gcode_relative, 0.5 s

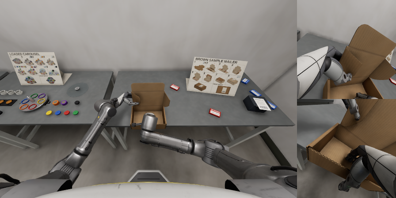R 473 6 23, -9 0 -100, 99 -6 -9, 82, tips 11 2 134, 24 100 135, 6 100 135, -11 101 131. L 593 79 146, 2 -87 -50, -100 -3 0, 25, tips 16 -32 133, 25 -72 135, 6 -74 135, -11 -76 131. Base. Head 0 50. Camera 127 2 722, 64 0 -77, 0 -100 0

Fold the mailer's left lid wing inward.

T1 G91 G1 X0.0 Y0.0 Z0.0 A0.0 B0.0 C0.0 S86.6
T2 G91 G1 X2.6 Y-0.3 Z0.1 A0.0 B0.0 C0.0 S17.9
T2 M100 (thumb) 0.3 -2.4 0.0
T2 M100 (index) 0.0 2.6 0.0
T2 M100 (middle) -0.1 2.8 0.0
T2 M100 (ring) 0.0 1.2 0.0
